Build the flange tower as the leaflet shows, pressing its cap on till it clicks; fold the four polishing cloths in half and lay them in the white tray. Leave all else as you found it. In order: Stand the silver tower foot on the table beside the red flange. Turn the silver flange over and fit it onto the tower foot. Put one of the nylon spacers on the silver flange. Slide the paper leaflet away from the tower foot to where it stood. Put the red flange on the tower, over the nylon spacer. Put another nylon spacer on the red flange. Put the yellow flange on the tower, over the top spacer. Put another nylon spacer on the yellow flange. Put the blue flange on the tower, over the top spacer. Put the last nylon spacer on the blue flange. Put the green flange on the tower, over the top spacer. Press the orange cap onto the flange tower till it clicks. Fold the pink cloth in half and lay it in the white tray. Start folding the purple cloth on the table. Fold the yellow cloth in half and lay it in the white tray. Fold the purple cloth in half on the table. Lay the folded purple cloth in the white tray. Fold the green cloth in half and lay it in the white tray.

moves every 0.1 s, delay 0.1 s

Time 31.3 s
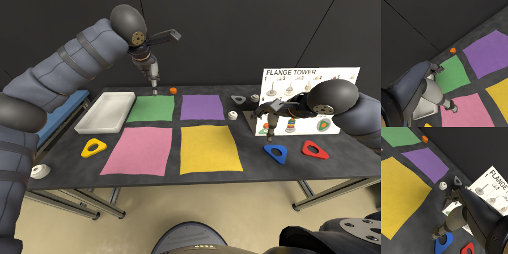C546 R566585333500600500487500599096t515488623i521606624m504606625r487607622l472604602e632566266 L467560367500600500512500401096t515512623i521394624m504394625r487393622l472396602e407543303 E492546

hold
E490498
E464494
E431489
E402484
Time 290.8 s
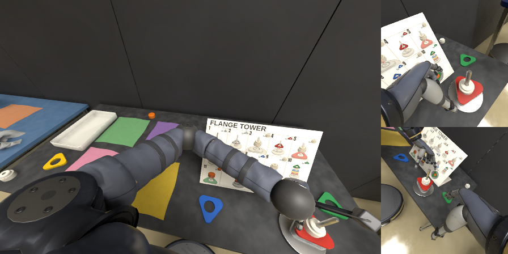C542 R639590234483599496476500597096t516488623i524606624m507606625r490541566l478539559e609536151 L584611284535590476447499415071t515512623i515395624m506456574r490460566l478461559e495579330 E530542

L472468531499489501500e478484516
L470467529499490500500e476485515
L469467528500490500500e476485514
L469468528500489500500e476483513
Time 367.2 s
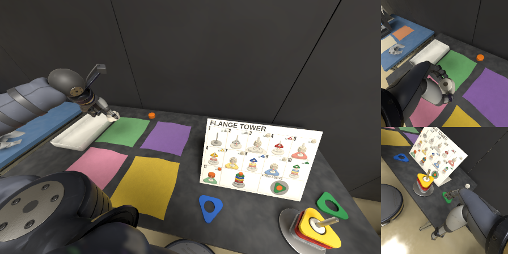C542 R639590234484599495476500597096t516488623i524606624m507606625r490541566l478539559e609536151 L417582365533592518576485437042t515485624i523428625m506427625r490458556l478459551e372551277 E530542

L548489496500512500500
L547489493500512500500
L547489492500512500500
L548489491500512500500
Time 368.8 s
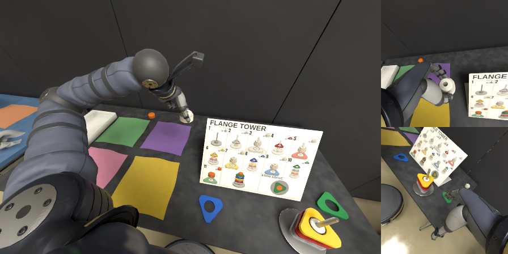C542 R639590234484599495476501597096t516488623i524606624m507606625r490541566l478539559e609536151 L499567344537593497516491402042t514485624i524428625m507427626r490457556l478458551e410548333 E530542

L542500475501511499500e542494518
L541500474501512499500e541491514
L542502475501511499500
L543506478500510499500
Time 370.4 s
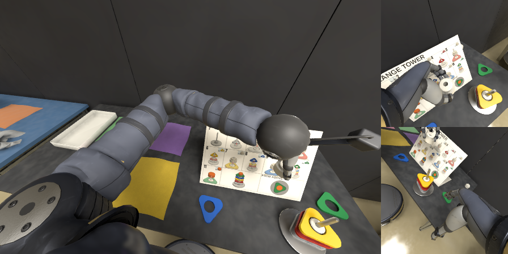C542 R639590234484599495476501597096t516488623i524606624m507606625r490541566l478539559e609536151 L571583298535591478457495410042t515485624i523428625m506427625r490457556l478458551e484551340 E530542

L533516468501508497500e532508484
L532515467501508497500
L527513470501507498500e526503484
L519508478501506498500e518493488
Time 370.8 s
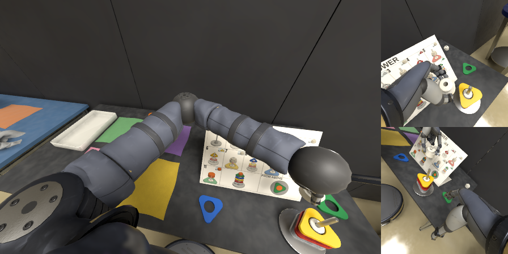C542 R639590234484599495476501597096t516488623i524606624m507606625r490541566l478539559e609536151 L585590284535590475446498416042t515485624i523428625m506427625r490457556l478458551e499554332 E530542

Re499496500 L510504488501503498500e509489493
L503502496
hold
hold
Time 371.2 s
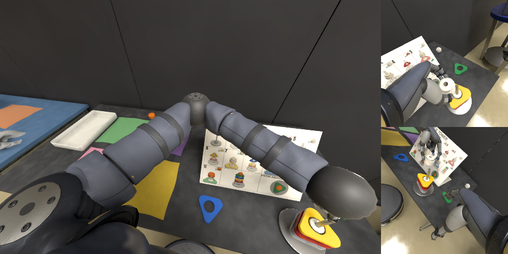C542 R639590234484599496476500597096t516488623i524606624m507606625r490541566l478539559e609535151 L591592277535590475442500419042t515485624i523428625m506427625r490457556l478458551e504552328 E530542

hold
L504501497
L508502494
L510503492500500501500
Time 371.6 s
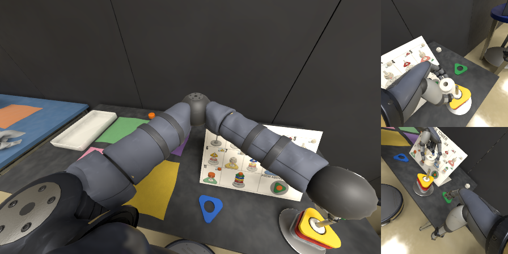C542 R639590234484599496476500597096t516488623i524606624m507606625r490541566l478539559e609535151 L592593277536590474442500419042t515485624i523428625m506427625r490457556l478458551e505552328 E530542

L510503492t503481497
L509503492
L509502493
L505501496
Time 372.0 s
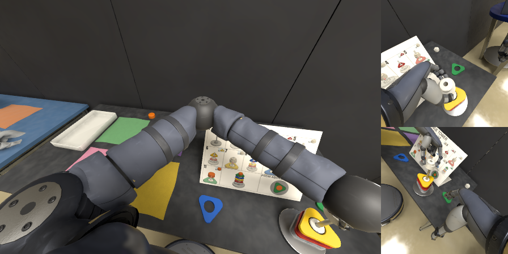C542 R639590234484599496476500597096t516488623i524606624m507606625r490541566l478539559e609535151 L596594273534590474442499419042t516485624i523428625m506427625r490457556l478458551e509553324 E530542

hold
hold
Lt500481497m500508498
L500501500
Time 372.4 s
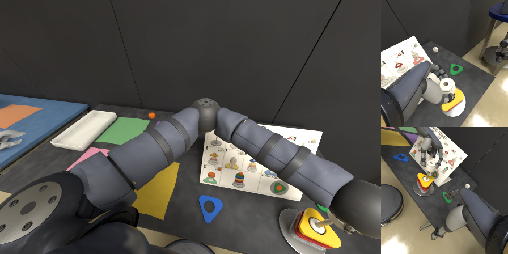C542 R639590234484599496476500597096t516488623i524606624m507606625r490541566l478539559e609535151 L598594272535590474442499419042t516485624i523428625m506427625r490457556l478458551e510553323 E530542

L500503500
L500505500
L500505500
L500504500
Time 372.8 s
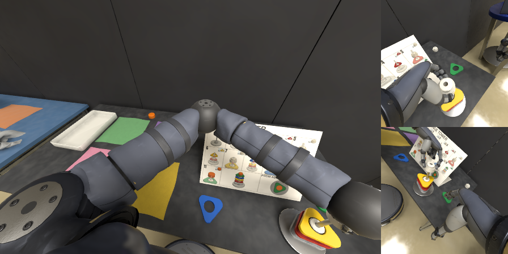C542 R639590234484599496476500597096t516488623i524606624m507606625r490541566l478539559e609535151 L598596272535590474442499419042t515485624i523428625m506427625r490457556l478458551e510554323 E530542

L499504500
L499505500e501497500
L500505500e500498500
L500504500
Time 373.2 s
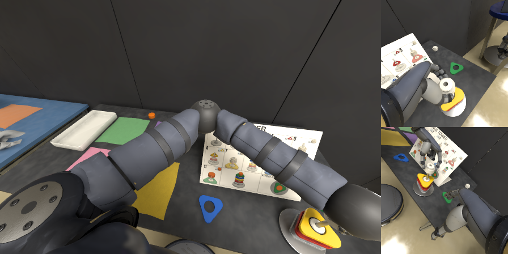C542 R639590234484599495476500597096t516488623i524606624m507606625r490541566l478539559e609535151 L598598272535590475442499419042t515485624i523428625m506427625r490457556l478458551e510554323 E530542

L500504500
hold
hold
hold
L499501500
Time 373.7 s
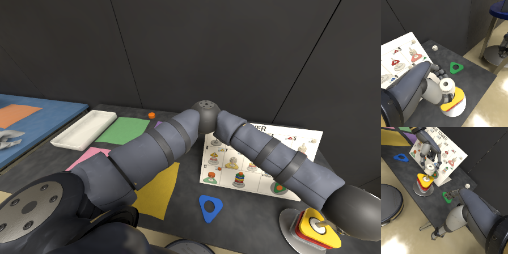C542 R639590234484599496476500597096t516488623i524606624m507606625r490541566l478539559e609535151 L598599272535590474442499419042t515485624i523428625m506427625r490457556l478458551e510555323 E530542

L499504500
L500505500
L500505500
L500506500
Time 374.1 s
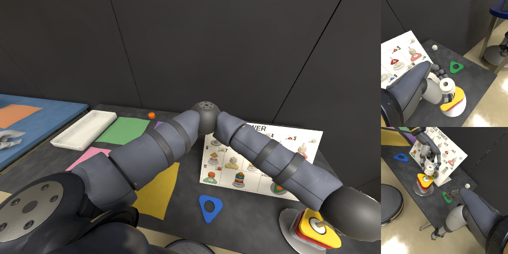C542 R639590234484599496476500597096t516488623i524606624m507606625r490541566l478539559e609535151 L598601272535590475442499419042t515485624i523428625m506427625r490457556l478458551e510555323 E530542

L500506500e500510499
Re501503499 L500505500e501513500
L499505500e500512499
L500506500e500511499
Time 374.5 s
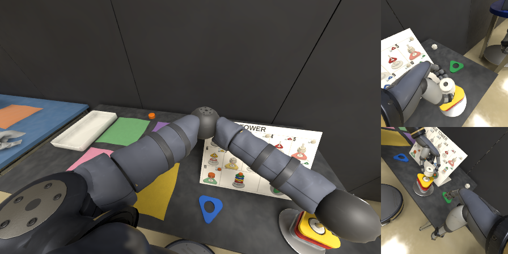C542 R639591234484599495476500597096t516488623i524606624m507606625r490541566l478539559e609535151 L598604272535590474442499419042t515485624i523428625m506427625r490457556l478458551e510559322 E530542

L500505500
L499506500
L499506500
L500506500
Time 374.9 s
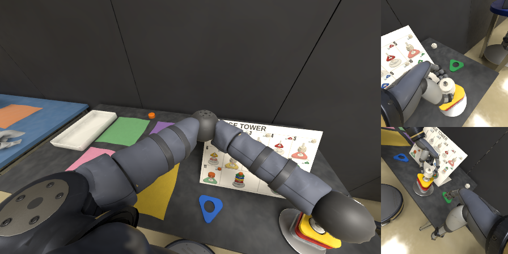C542 R639590234484599496476500597096t516488623i524606624m507606625r490541566l478539559e609536151 L598606272535590474442499419042t515485624i523428625m506427625r490457556l478458551e510562322 E530542

L500506500
L500505499
L500505500e500509498
L500506500e499513498
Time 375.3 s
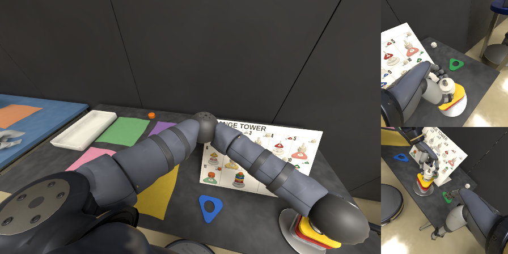C542 R639590234484599496476500597096t516488623i524606624m507606625r490541566l478539559e609536151 L598608272535590475442500419042t515485624i523428625m506427625r490457556l478458551e510564322 E530542

L500506500e499513498
L500505500e499512498
L500505500e499507499
L499506500
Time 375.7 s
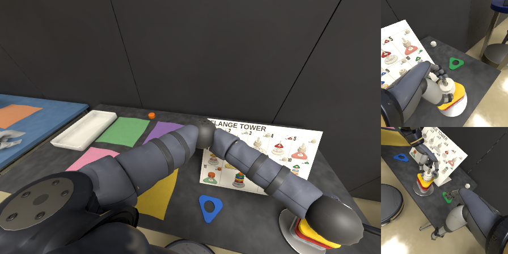C542 R639590234483599495476500597096t516488623i524606624m507606625r490541566l478539559e609536151 L598611272535590474442499419042t515485624i523428625m506427625r490457556l478458551e509570322 E530542

L499506500
L500506499
L500505500e499509498
L500504500e498512498
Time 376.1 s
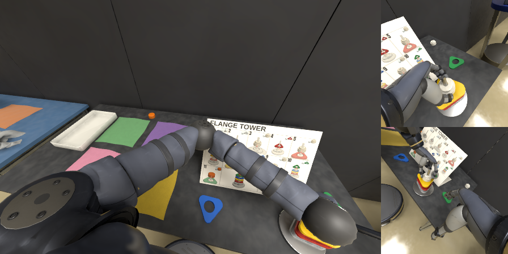C542 R639590234484599496476500597096t516488623i524606624m507606625r490541566l478539559e609536151 L598614272535590475442499419042t515485624i523428625m506427625r490457556l478458551e509571321 E530542

L500503500e498511498
L500503500e499509498
L499502500
L499502499
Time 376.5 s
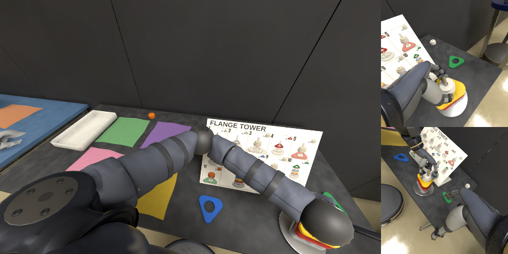C542 R639590234484599495476500597096t516488623i524606624m507606625r490541566l478539559e609536151 L598615272535590475442499419042t515485624i523428625m506427625r490457556l478458551e508576321 E530542

L500503499
L500504500
L500505500
hold
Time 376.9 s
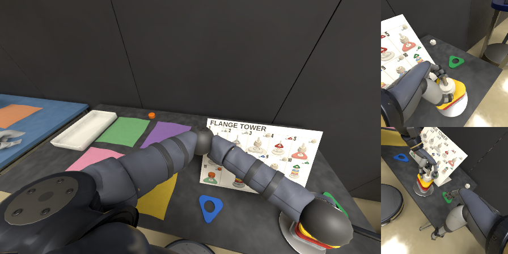C542 R639590234484599496476500597096t516488623i524606624m507606625r490541566l478539559e609536151 L598615272535590475442500419042t515485624i524428625m506427625r490457556l478458551e508576321 E530542

L500500500500500500500
hold
hold
hold
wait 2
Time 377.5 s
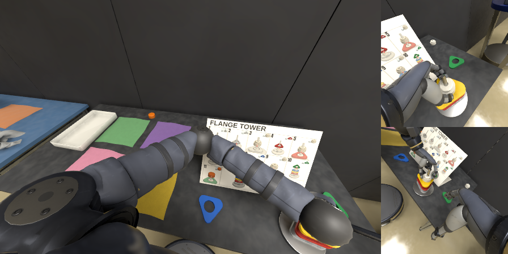C542 R639590234484599496476500597096t516488623i524606624m507606625r490541566l478539559e609536151 L598615272535590475442500419042t515485624i524428625m506427625r490457556l478458551e508576321 E530542

L500501500500500501500t502483497i499508498m500507498
L500501499t501492499i500503499m500503499
Lt500501500i500499500m500499500
Lt500502500i500498500m500498500
Lt500503500i500497500m500497500
Lt500504500i500497500m500496500
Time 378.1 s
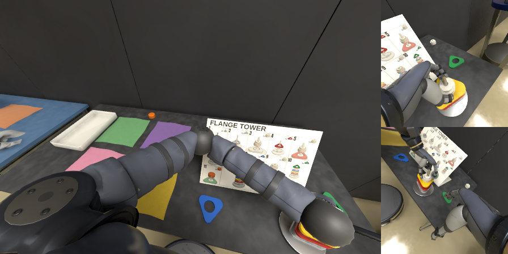C542 R639590234484599496476500597096t516488623i524606624m507606625r490541566l478539559e609536151 L598615272535590475442499419046t516487624i524426625m506426625r490457556l478458551e508576320 E530542

Lt500508500i500489500m500489500r500501502l500501501
Lt500510500i500485500m500486500r500500504l501502505
Lt499507500r500501504l500501503
Lr500503504l501502506
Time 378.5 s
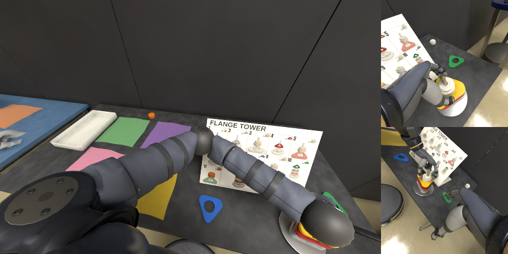C542 R639590234484599496476500597096t516488623i524606624m507606625r490541566l478539559e609536151 L598615272534590475442499419063t516494625i524416625m507415625r490458558l478459552e508576320 E530542

Lr500503504
Lr500501505
Ll500500502
Lr500500502
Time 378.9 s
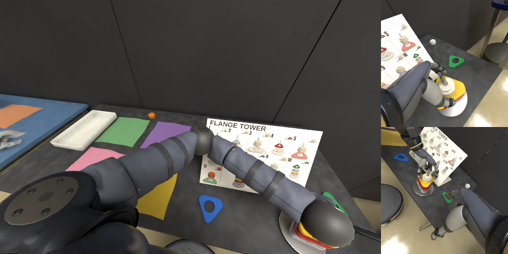C542 R639590234484599496476500597096t516488623i524606624m507606625r490541566l478539559e609536151 L598615272534590475442499419073t515497624i524410625m507410625r490460563l479461558e508576320 E530542

Lr500500501
hold
L495497503
L488494507
L480492511
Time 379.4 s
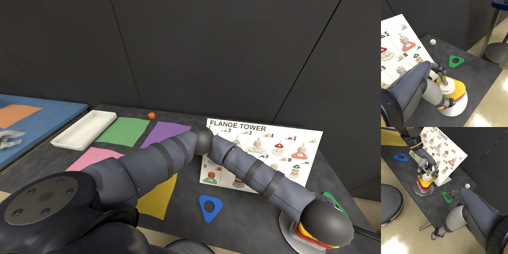C542 R639590234483599496476500597096t516488623i524606624m507606625r490541566l478539559e609536151 L597615273534590475442499419073t515497624i524410625m507410625r490460566l478461559e508576321 E530542

L473490514
L469490513500498501500e480494517
L468492511501496502500e482493515
L468493509502496502500e484495512
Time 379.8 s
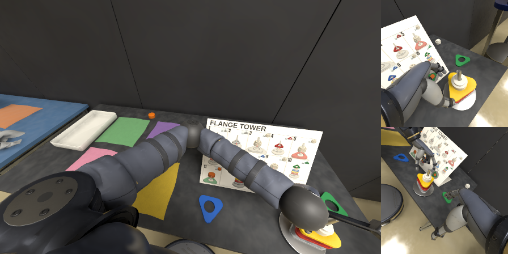C542 R639590234483599496476500597096t516488623i524606624m507606625r490541566l478539559e609536151 L586611278535590475443499418073t515497624i524410625m507410625r490460566l478461559e500575328 E530542

L467493508502495502500e484497511
L466494508501495502500e484497510
L466494508501495502500e483495511
L472495507501496502500e487497507
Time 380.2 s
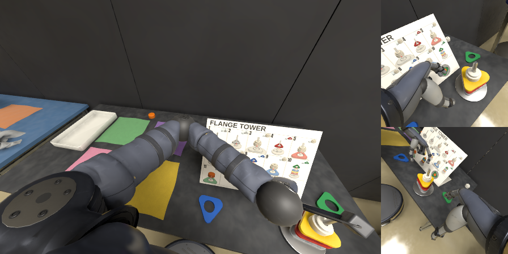C542 R639590234483599496476500597096t516488623i524606624m507606625r490541566l478539559e609536151 L572608282534592480449500414073t515497624i524410625m507410625r490460566l478461559e492573333 E530542

L481496505501497502500
L490498502
L496500501
hold
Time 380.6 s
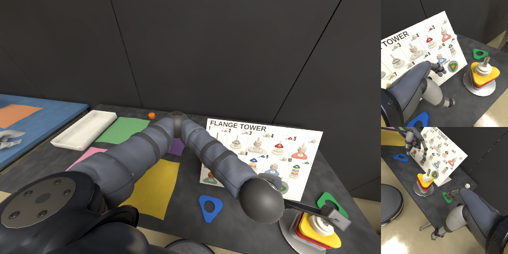C542 R639590234484599496476500597096t516488623i524606624m507606625r490541566l478539559e609536151 L563606284533593482453500412073t515497624i524410625m507410625r490460566l478461559e488572336 E530542

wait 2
Li499499500m500502500
Lt500504500i497494501m499516495
Lt500510500i494489500m498535479
Lt500513499i493488499m499542458
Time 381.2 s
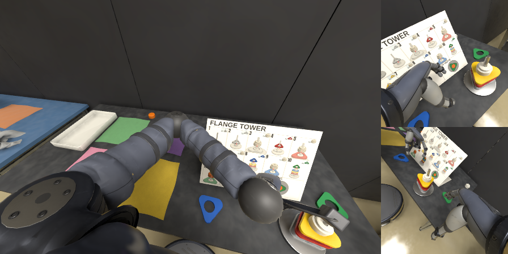C542 R639590234484599496476500597096t516488623i524606624m507606625r490541566l478539559e609536151 L563607285533593482453500412072t515498624i523407625m506414624r490460566l478461559e488572336 E530542

Lt500511498i494491498m501529456
hold
hold
Lm500501497
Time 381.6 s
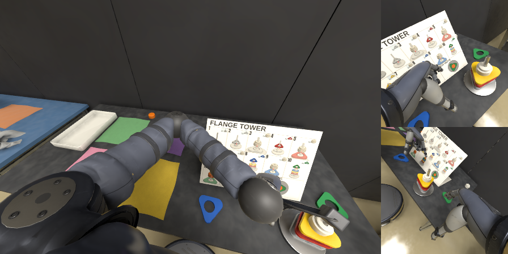C542 R639590234484599496476500597096t516488623i524606624m507606625r490541566l478539559e609536151 L563607285533593482453500412071t515512623i515395624m506456578r490460566l478461559e488572336 E530542

Lt501500500
hold
R500500499 L500500499 B500500501
R500500498 L501500499 B500500502
R500500497500501500500 L501500499 B500500505
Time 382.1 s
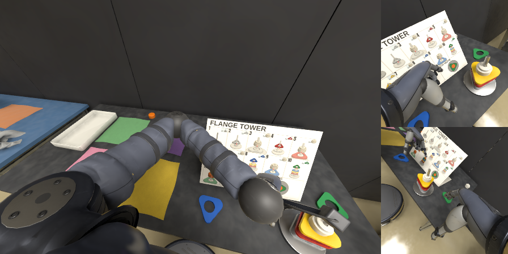C542 R639590233484599496476500597096t516488623i524606624m507606625r490541566l478539559e609536151 L563607284533593482453500412071t515512623i515395624m506457575r490460566l478461559e488572336 E530542

R500500497 L501500498500501500500 B500500507
R500499496 L501500498 B500500509
R500499494500501500500 L503500498500501500500 B500500511
R501500491500502500500 L504499496500502500500 B500500513
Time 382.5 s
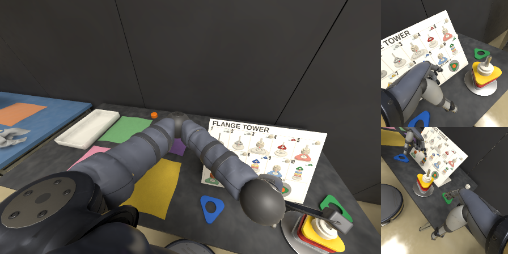C542 R640590232483599496477500597096t516488623i524606624m507606625r490541566l478539559e608535149 L563607284533593482452500412071t515512623i515395624m506457575r490460566l478461559e489573335 E530542

R501500489500502500500 L504499495500502500500 B500500514
R500500488500502500500 L505500494500502500500 B500500515
R500500486500503500500 L506500493500503500500 B500500517
R501500484500503500500 L506500493500503500500 B500500519
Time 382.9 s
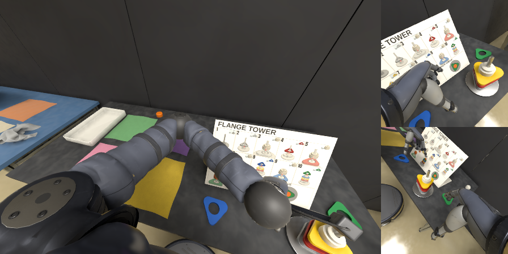C542 R640590227483599496481500598096t516488623i524606624m507606625r490541566l478539559e605533147 L566607281532593481449500414071t515512623i515395624m506457575r490460566l478461559e492573334 E530542

R501500483500503500500 L507500492500503499500 B500500520
R500499482500504500500 L508500491500504499500 B500500521
R500499480500504500500 L508500490500504500500 B500500522
R500500478500504500500 L508500489500504500500e509496496 B500500523
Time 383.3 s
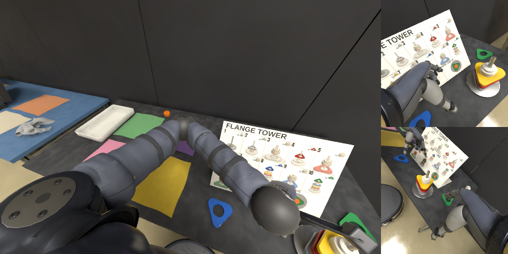C542 R640590219483599498486500599096t516488623i524606624m507606625r490541566l478539559e599531143 L569607277531593479444500417071t515512623i515395624m506457575r490460566l478461559e495573332 E530542

R500500478499504500500 L508500488500504500500 B500500523
R499500477499504500500 L509499488500505500500 B500500523
R498500476500505500500 L509499488500505500500 B500500524
R498500476500505500500 L508499488500505500500 B500500524
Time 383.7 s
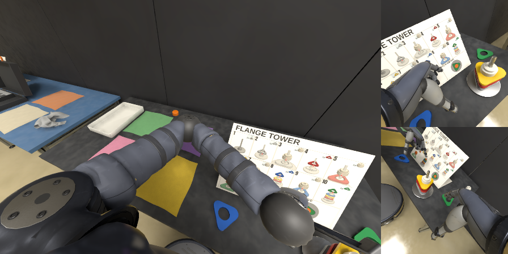C542 R640590209483599498492501600096t516488623i524606624m507606625r490541566l478539559e592528139 L573607272529593477439500421071t515512623i515395624m506457575r490460566l478461559e499572330 E530542

R498499476500505500500 L508500487499505500500 B500500524
R498499476500505500500 L508500487500504500500 B500500524
R497500476500504500500 L508500486500504500500 B500500523
R496500476500504500500e484495494 L508500486500505499500 B500500522
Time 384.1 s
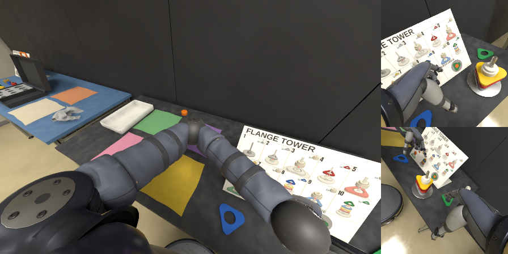C542 R639590199483599500500500600096t516488623i524606624m507606625r490541566l478539559e585527135 L576607266528593475433500425071t515512623i515395624m506457575r490460566l478461559e503572327 E530542

R496500476500505500500 L507500486500505499500 B500500522
R496500477499505500500 L506500488500504500500 B500500521
R495500478499504500500 L506499488500504500500 B500500520
R495499479500504500500 L506499488500504500500 B500500518
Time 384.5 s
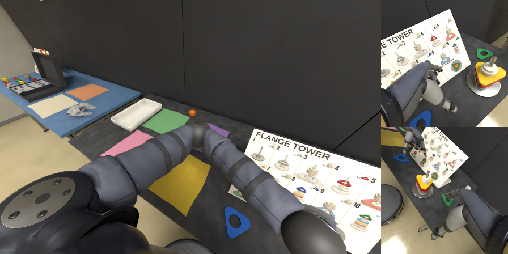C542 R637590189483599501507501600096t516488623i524606624m507606625r490541566l478539559e577526132 L579607260526593473428500430071t515512623i515395624m506457575r490460566l478461559e506572324 E530542

R496500480500504500500 L506500488500504500500e507497495 B500500517
R496500481500504500500 L505500488500504500500e507497495 B500500515
R495500483500503501500 L504500490500504500500e506498495 B500500514
R495499485500503500500 L503500491500503500500 B500500512
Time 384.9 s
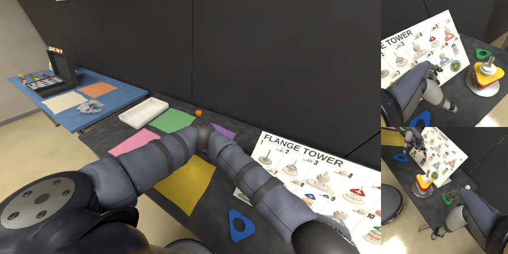C542 R635590180483599502513500599096t516488623i524606624m507606625r490541566l478539559e571526130 L581606255524593472424500435071t515512623i515395624m506457575r490460566l478461559e509571321 E530542

R496500487500503500500 L503500492500503500500 B500500511
R496500488 L503500492 B500500508
R497500490500502500500 L502500493499502500500 B500500506
R498500491e494496500 L502500495 B500500504
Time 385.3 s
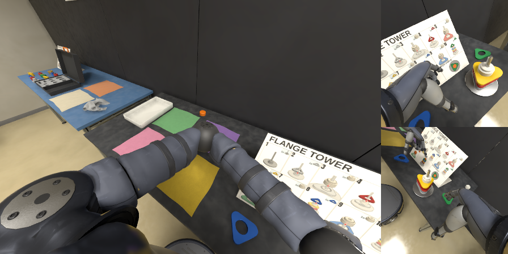C542 R633590174483599503516500599096t516488623i524606624m507606625r490541566l478539559e567526129 L583606251523593471422500438071t515512623i515395624m506457575r490460566l478461559e511571319 E530542

R498500493500501500500 L502500497500501500500
R498499496 L501500497
R498499497500501500500 L500500497500501500500
R499500497
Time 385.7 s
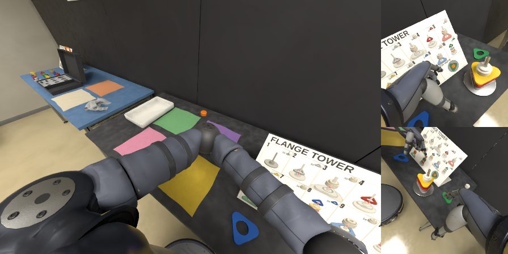C542 R632590172483599503518500598096t516488623i524606624m507606625r490541566l478539559e565525129 L583607250523593470421500439071t515512623i515395624m506457575r490460566l478461559e512571318 E530542

R499500498 L500499499
hold
hold
hold
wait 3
